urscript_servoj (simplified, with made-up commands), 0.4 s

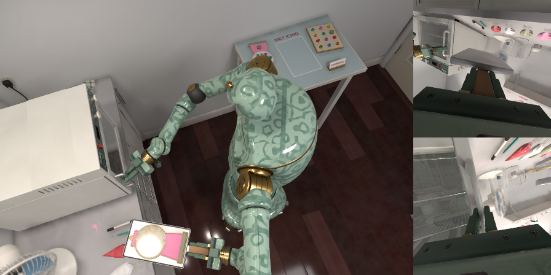R joints 66 -2 -85 67 5 -28 77, 582 201 240, 67 70 -26, -72 69 0, 12. L joints 28 104 -111 128 61 92 -53, 248 449 222, 99 -4 -10, 4 100 0, 28. Torso joints 453. Base. Camera 90 502 1428, 13 -41 -91, -99 -14 -8
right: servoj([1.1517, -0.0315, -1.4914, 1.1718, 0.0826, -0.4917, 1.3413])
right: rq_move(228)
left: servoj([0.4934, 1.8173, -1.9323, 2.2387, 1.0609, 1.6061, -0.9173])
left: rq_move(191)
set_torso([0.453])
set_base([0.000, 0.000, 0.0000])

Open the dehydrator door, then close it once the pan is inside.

right: servoj([1.1264, 0.1311, -1.5078, 1.4272, 0.0962, -0.5156, 1.3173])
right: rq_move(255)
left: servoj([0.4997, 1.8079, -1.9405, 2.2330, 1.0418, 1.6335, -0.9315])
left: rq_move(254)
set_base([0.000, 0.000, -0.0002])
